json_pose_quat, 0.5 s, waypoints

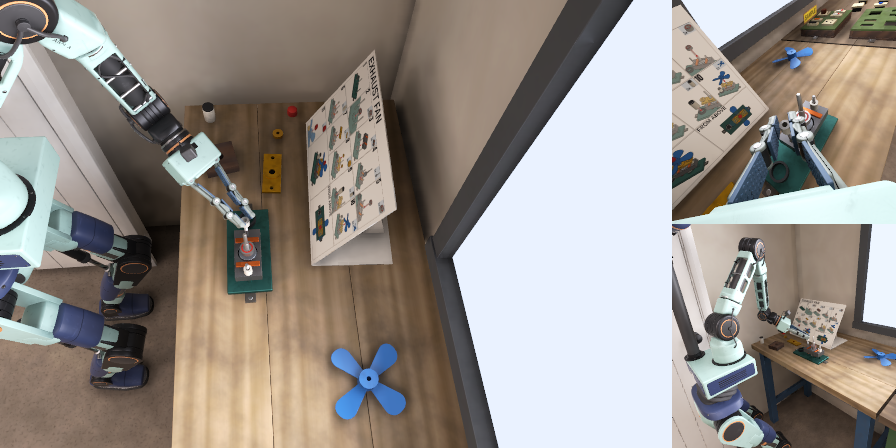R 498 -24 132, 59 -59 -55, -71 -71 0, 16. Base. Camera 568 -545 1058, 12 46 -88, 99 -11 8
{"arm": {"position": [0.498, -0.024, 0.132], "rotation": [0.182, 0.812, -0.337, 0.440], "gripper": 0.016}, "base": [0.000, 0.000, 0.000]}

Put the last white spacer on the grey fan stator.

{"arm": {"position": [0.498, -0.024, 0.123], "rotation": [0.181, 0.814, -0.335, 0.439], "gripper": 0.006}}
